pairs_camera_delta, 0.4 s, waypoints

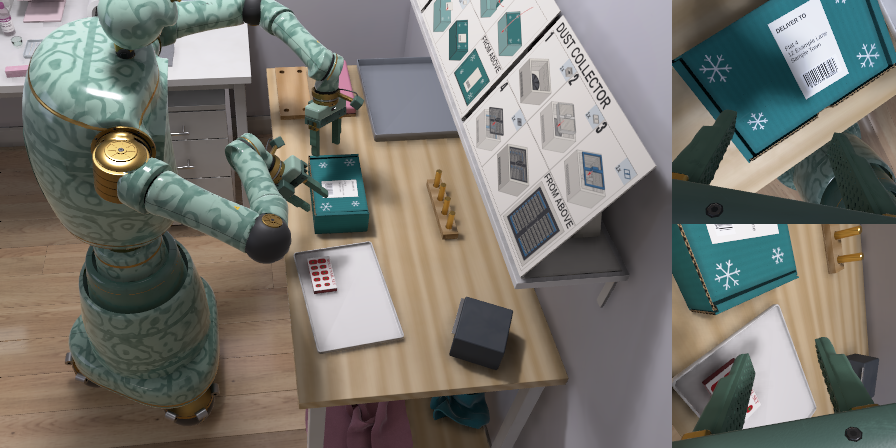R -51 -58 1644, 70 45 56, 71 -52 -48, 50. L -26 -201 1787, -1 84 55, -60 44 -67, 74. Base. Camera 1348, 4 -67 -74

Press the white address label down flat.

R: position x=+0 y=+0 z=+0 | L: position x=-3 y=-54 z=+13 rotation rx=+6.6 ry=+9.7 rz=-1.0 grip=+5 | base forward=+0 left=+0 turn_left=+0.0
